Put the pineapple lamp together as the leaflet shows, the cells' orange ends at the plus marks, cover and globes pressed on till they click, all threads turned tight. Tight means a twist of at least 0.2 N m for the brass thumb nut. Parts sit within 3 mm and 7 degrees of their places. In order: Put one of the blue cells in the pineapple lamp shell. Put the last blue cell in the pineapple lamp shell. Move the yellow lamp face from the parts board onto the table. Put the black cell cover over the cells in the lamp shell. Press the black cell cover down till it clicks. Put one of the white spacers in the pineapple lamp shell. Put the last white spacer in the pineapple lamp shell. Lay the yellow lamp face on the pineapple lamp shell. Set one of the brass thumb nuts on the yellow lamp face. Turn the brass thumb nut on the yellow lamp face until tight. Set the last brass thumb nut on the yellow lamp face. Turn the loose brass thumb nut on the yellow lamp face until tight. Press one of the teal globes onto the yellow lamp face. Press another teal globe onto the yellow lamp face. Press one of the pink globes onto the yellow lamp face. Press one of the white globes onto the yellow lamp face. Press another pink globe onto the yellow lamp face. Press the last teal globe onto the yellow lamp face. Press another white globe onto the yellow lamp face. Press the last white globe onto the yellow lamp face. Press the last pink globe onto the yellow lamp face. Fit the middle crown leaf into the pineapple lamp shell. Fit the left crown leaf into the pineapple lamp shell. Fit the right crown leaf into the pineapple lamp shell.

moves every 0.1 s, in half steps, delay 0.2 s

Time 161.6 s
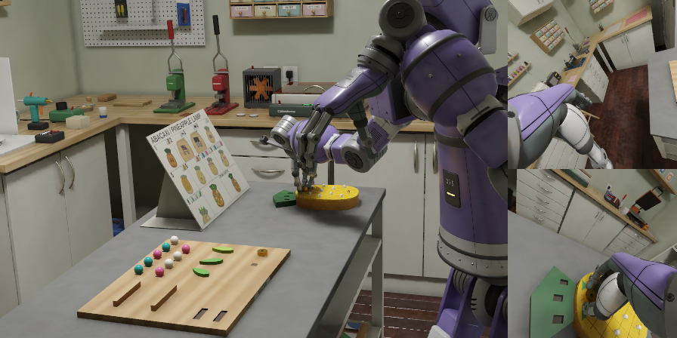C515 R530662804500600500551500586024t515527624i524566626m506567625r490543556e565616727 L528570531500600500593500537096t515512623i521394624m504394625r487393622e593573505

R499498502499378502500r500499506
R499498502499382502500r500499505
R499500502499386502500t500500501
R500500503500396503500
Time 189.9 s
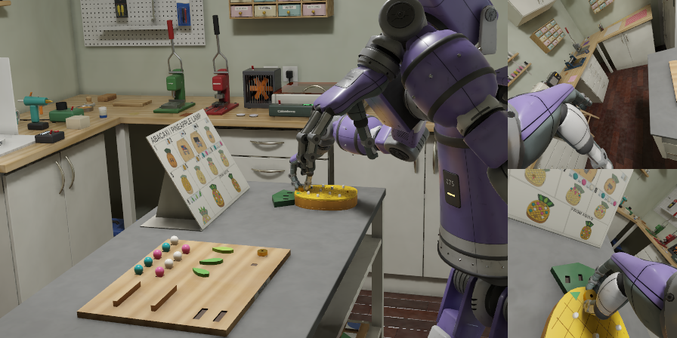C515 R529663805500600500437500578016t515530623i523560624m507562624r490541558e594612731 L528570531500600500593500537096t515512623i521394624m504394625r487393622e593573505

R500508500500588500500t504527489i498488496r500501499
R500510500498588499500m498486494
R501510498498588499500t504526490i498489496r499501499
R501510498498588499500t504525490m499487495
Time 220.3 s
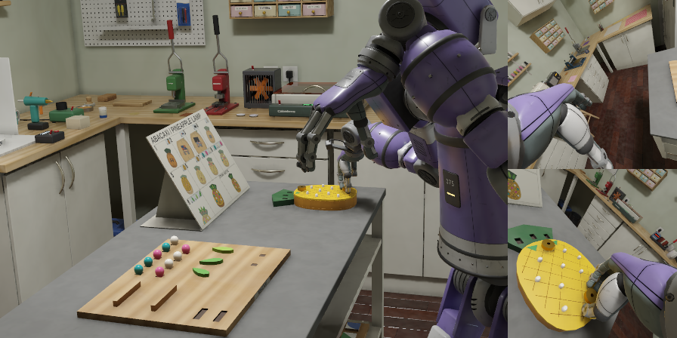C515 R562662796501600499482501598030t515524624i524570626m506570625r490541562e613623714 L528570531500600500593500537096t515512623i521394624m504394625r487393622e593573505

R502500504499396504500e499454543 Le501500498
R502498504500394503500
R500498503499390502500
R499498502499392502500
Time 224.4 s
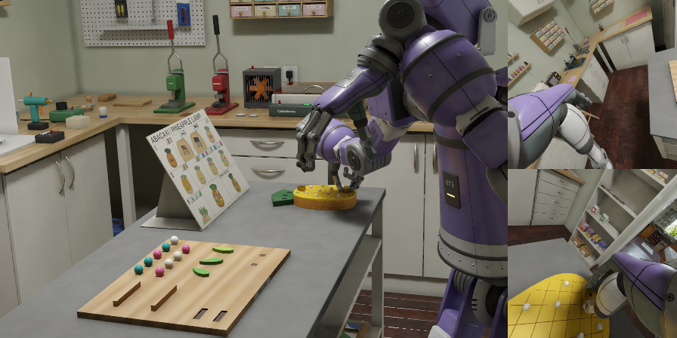C515 R562662796500600501600500510017t515530624i524563626m506562624r490543555e568620725 L528570531500600500593500537096t515512623i521394624m504394625r487393622e592573504

R500500500500386500500t500498500i500502500m500502500
R501502498500376500500t500497500i500503500m500503500
R500502500500378500500t500496500i500503500m500504500e621514466
R500502500497374500500t500498500i500503500m500503500r500499502
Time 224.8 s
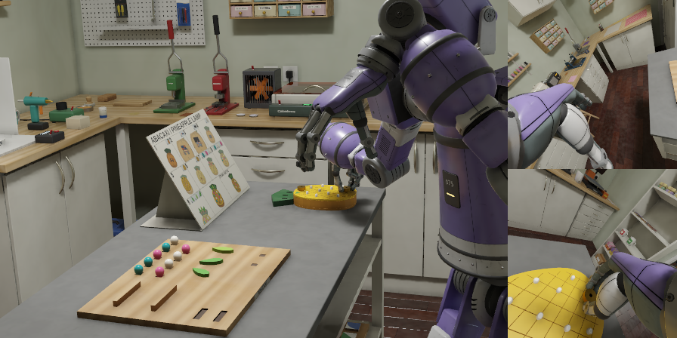C515 R562662797500600501582500557022t514528624i523565626m506564624r490543555e582627719 L528570531500600500593500537096t515512623i521394624m504394625r487393622e593573505

R500500500499376502500r500499505
R503500500499376502500m500501501r500497506
R503498500500378503500r500498506
R502498501500384503500t501500500r500499505
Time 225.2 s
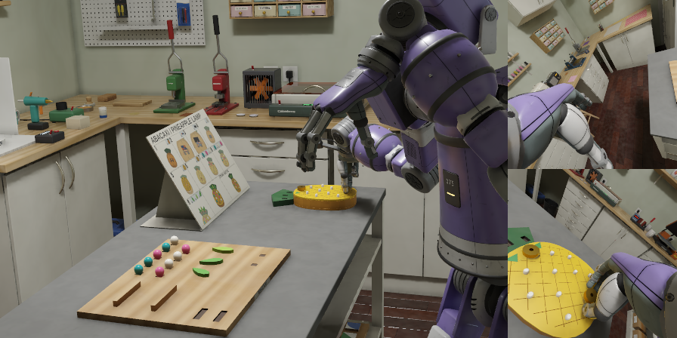C515 R562662796501600499508500600029t514525624i523569626m506568624r490542558e605627713 L528570531500600500593500537096t515512623i521394624m504394625r487393622e593573505

R503500502498390503500m501501500r500500504
R502500504498394503500e507446546
R501498506499392502500
R500498503499390502500
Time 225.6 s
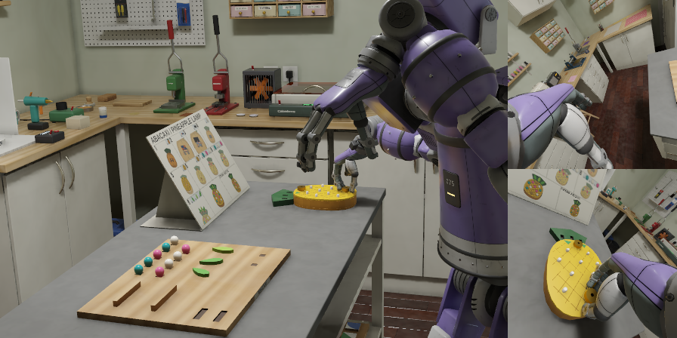C515 R562662796502600500439501579029t515525624i523569626m506569625r490540564e620615718 L528570531500600500593500537096t515512623i521394624m504394625r487393622e593573505

R499498502499390502500
R497498500500424503500
R497498500500468503500
hold
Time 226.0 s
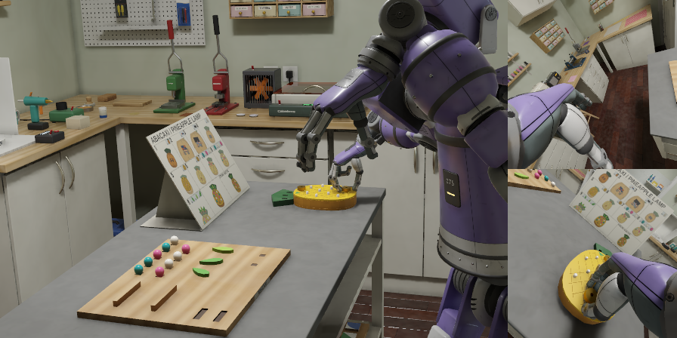C515 R562662796501600500400501504030t515525624i523569626m507570625r490540566e610605731 L528570531500600500593500537096t515512623i521394624m504394625r487393622e593573505

hold
hold
hold
R499500502500506500500t500504500i500493499m500495500
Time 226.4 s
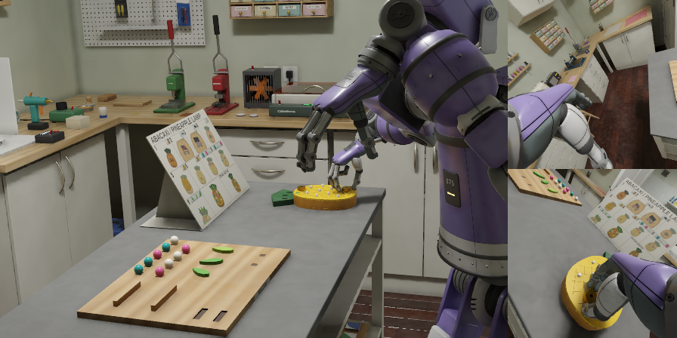C515 R562662796500600500400500490030t515525624i523569626m507570625r490540566e606603733 L528570531500600500593500537096t515512623i521394624m504394625r487393622e593573505

R498502503498516499500
R500502503500552497500t500504500i500494500m500495500
R500502500501590498500t500499500i500497500m500495500e571540442
R500500497502608501500t500507498i500498499m499497499e564554428
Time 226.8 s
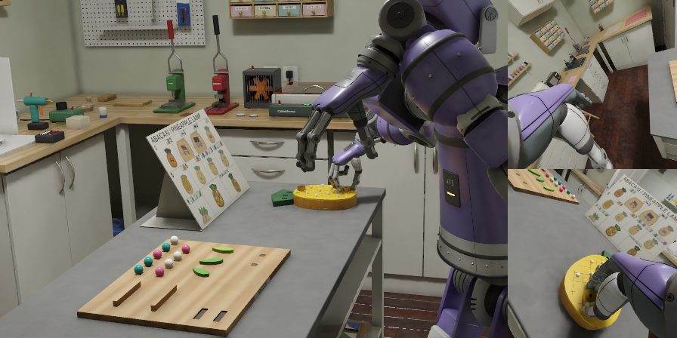C515 R562662797500600500400500495023t515527624i523564625m507566625r490540566e607604733 L528570531500600500593500537096t515512623i521394624m504394625r487393622e593573505

R500500497502610501500t502520494i498491497m499492496r500501498e530562432
R502500501502610501500t504532487i497485494m499486492r500500497
R499500502502610501500t505533485i497483493m499485492e482558455
R499498502502612501500t504533486i497481493m499484493r500500497
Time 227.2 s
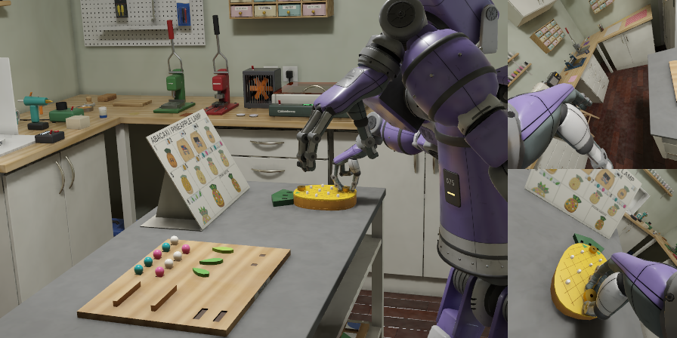C515 R562662796501600499420501560018t514530623i524563625m506563625r490540565e618614720 L528570531500600500593501537096t515512623i521394624m504394625r487393622e593572505

R499498502501614498500t504531486r500500497
R499498502501614498500t504530488i498482494m501486494
R500500500501614498500t503527489i498484494m501487494r500501497
R498500499501616498500t503524491i498486495m501488495
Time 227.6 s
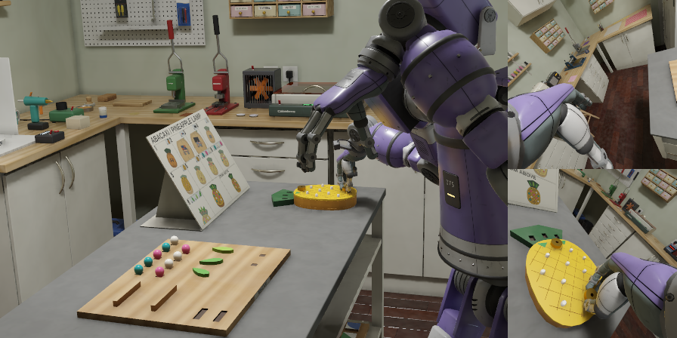C515 R562662797500600499487501599015t515532623i523562625m504562624r490540561e610625713 L528570531500600500593500537096t515512623i521394624m504394625r487393622e593573504

R498500499498616499500t502521492i497488495m500490496r500501497
R498500499498616499500t502519493i497489496m501491496
R498500499498614499500t502517494i498490496m500491496r500501498
R498500499500616497500t502517495i498490497m500492497
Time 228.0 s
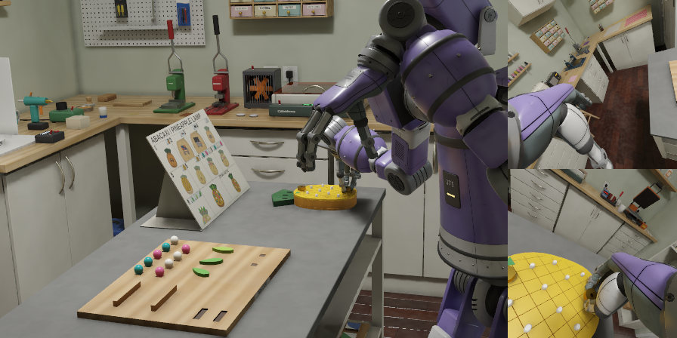C515 R562662797499600500563500578015t515531623i524562625m505562625r490541558e589629716 L528570531500600500593500537096t515512623i521394624m504394625r487393622e593573504

R498500499498612499500t503519494i498489496m500490496r500501499
R500498497498580499500t503520493
R498498496498538499500
Rt503521493i498488496
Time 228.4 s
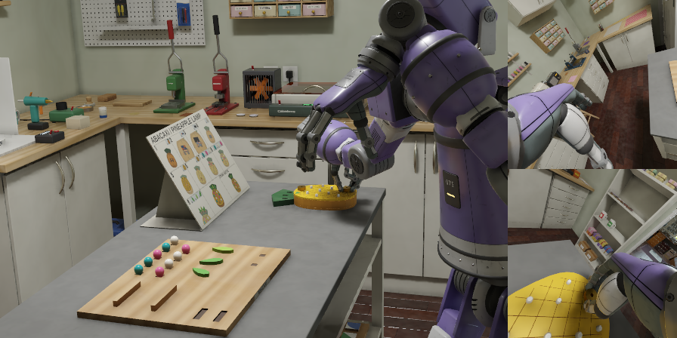C515 R562662797500600501598500519016t514531624i524562625m506563625r490542556e567619725 L528570531500600500593500537096t515512623i521394624m504394625r487393622e593573504

hold
Ri497488496
hold
Rt503520493
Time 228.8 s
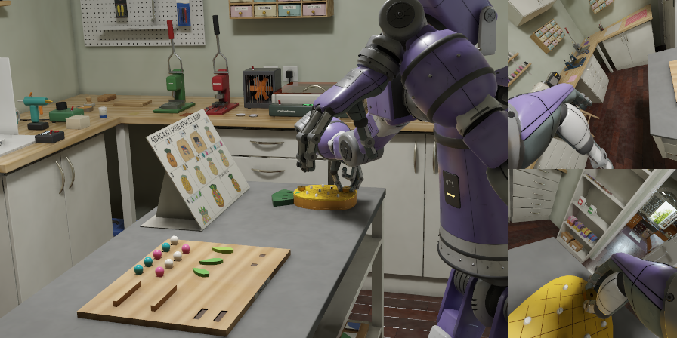C515 R562662797501600501600499493016t515531624i525562625m506563625r490543556e564614728 L528570531500600500593500537096t515512623i521394624m504394625r487393622e593573504

R500496497
hold
hold
hold
R500498500500494500500t502513496i498492497m500493497
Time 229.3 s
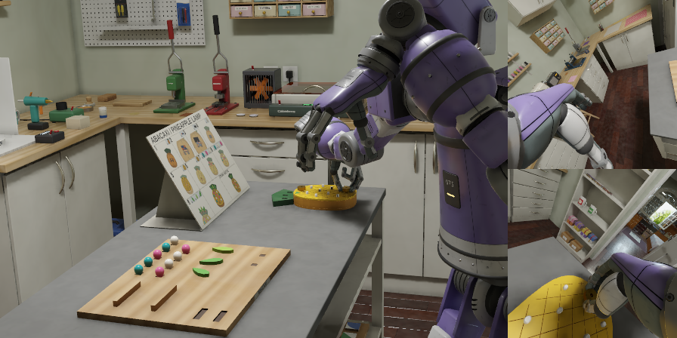C515 R562662796501600500600499493016t515531624i524562625m506563625r490543556e564615728 L528570531500600500593500537096t515512623i521394624m504394625r487393622e593573504

R500498500500482500500t500503499i500498499m500498499
R500498500500448500500t500499500i500501500m500501500e545542475
R500500500499410502500t499499500i500501500m500502500
R500500500497388500500t499498500i500501500m500502500
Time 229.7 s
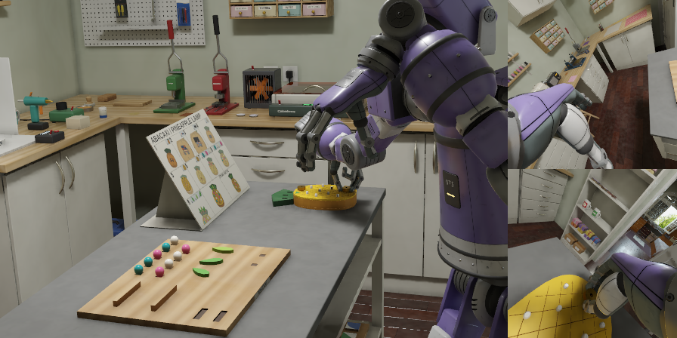C515 R562662796501600500600499502018t516530624i524563625m506563625r490543556e565616727 L528570531500600500593500537096t515512623i521394624m504394625r487393622e593573505

R500500500500386500500t499497500i500501500m500502500
R500500500500386500500t500495500i500504500m500504500r500499502e614530462
R500500500500386500500t500497501i499505500r500499505
R500500500499386502500r500499505
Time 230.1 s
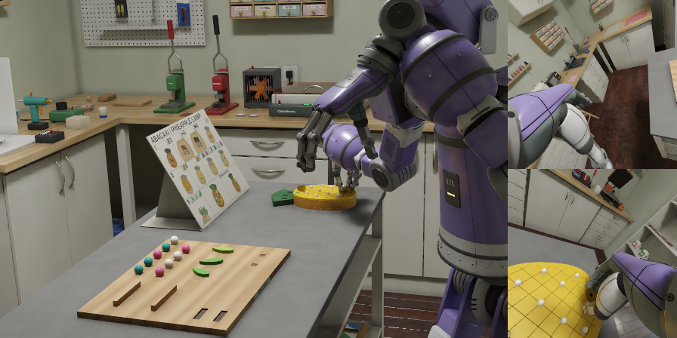C515 R561662797501600500577500564023t515528624i524566626m506566625r490543556e583628718 L528570531500600500593500537096t515512623i521394624m504394625r487393622e593573505

R502500501499386502500i500501500r500499506
R502500501499384502500r500499505
R502500501498388503500i500499500r500499504
R503500502498390503500
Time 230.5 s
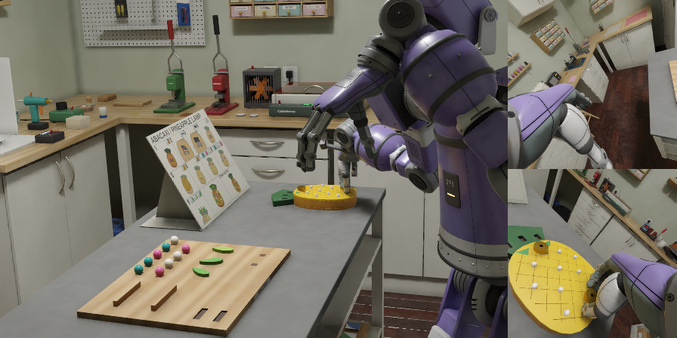C515 R561662796502600500496500600030t515525625i524570626m506569625r490541563e605628713 L528570531500600500593500537096t515512623i521394624m504394625r487393622e593573505

R503498502499392504500
R502498504499394504500
R502498504498392503500t500499500
R499500504499392502500
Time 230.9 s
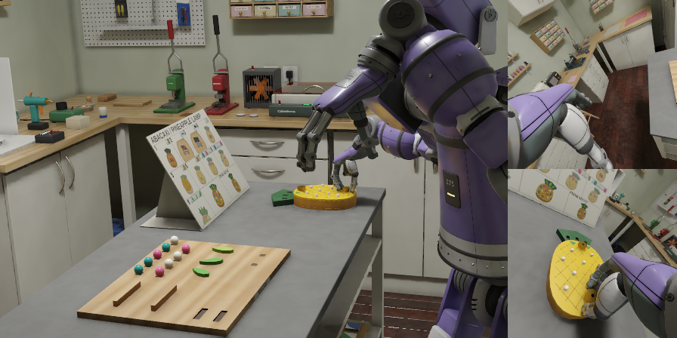C515 R562662796502600500432501574029t515525625i524569626m506569625r490540566e618616718 L528570531500600500593500537096t515512623i521394624m504394625r487393622e593573505

R498500503499390502500
R499498502499422502500
R497496500499466502500
hold
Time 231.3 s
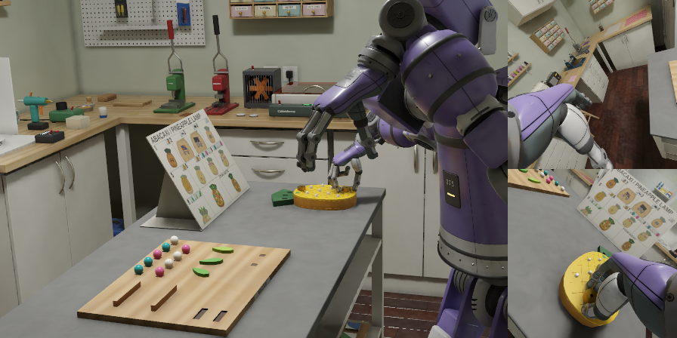C515 R562662797501600500400501505030t515524625i524569626m506569625r490540566e610606730 L528570531500600500593500537096t515512623i521394624m504394625r487393622e593573505

hold
R500500500500500500500
hold
R500502500500502500500t500506500i500495500m500495500
R502502501500508500500t500507500i500494500
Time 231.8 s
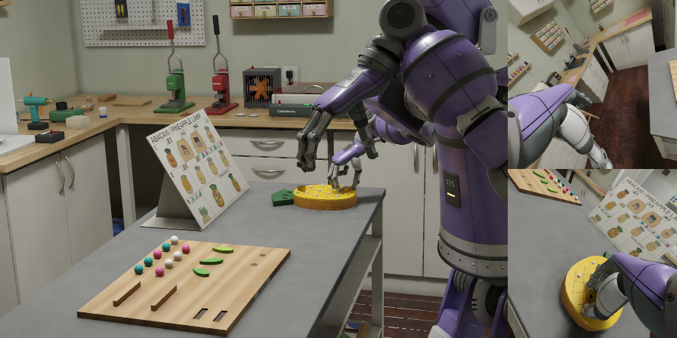C515 R562662796500600500401500490030t515524625i524569626m506569625r490540566e606603734 L528570531500600500593500537096t515512623i521394624m504394625r487393622e593573505

R502502504500528500500t500506500i500494500m500495500
R502502504500566500500t500501500i500495500m500495500e552536457
R500502500500598500500t501507498i499497499m500498499
R500500497502608501500t502517494i499493497m500495497r500500498e554556428
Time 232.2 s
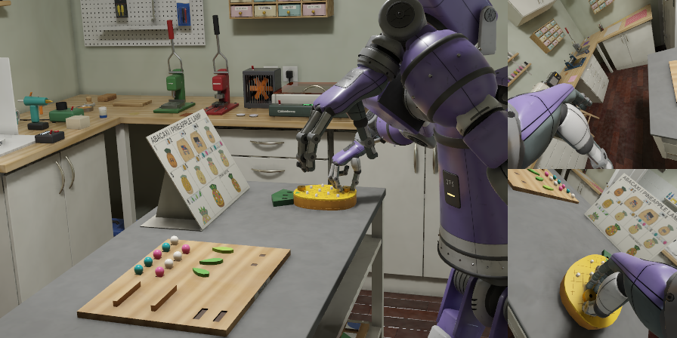C515 R562662797500600500400500498021t515528625i524564626m506564625r490540566e608605732 L528570531500600500593500537096t515512623i521394624m504394625r487393622e593573505

R500498497502608501500t503521492i498491496m500493496r500500497e524560435
R498498499502608501500t504520493
R497498500502612501500t505524492i498487496m499490496r500500497e472558458
R497498500502614501500t505527490i498486495m499489495r500500497
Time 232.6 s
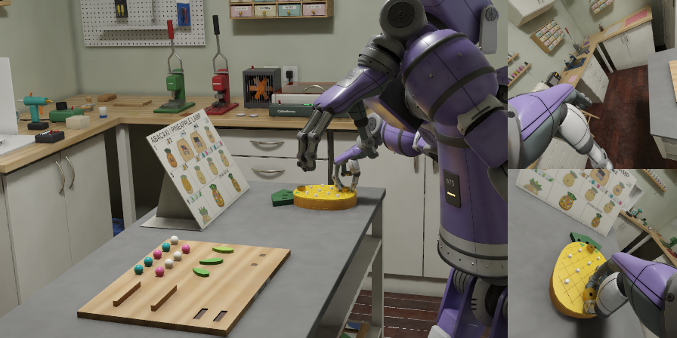C515 R562663797501600499423501564017t514531624i524563625m506562624r490540564e618615719 L528570531500600500593501537096t515512623i521394624m504394625r487393622e593573505

R499498502500616500500i498485495
R499498502501616498500m500489495r500501497
R499498502500614497500t505525491m500489496
R499498502500616497500t505523491i497486495m500490496r500501497
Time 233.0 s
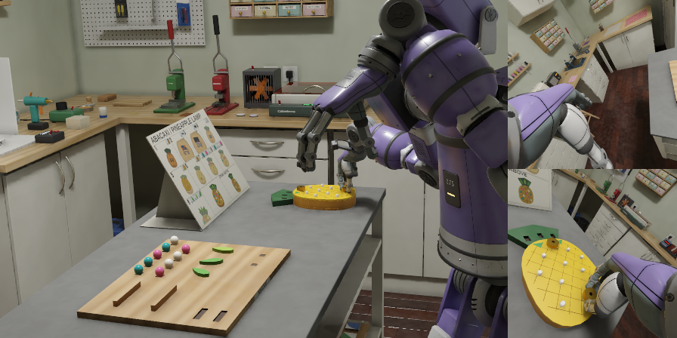C515 R562663797499600499493501600016t514532624i524563625m506562624r490540560e608627712 L528570531500600500593500537096t515512623i521394624m504394625r487393622e593573505

R497498500500618497500t505522492i497487496m500491496r500501498
R498498499500614497500t505521493i498488496m499492497
R500498500500614497500t505520493r500501499
R500498500498614499500t504519494i498488496m500493497r500501499
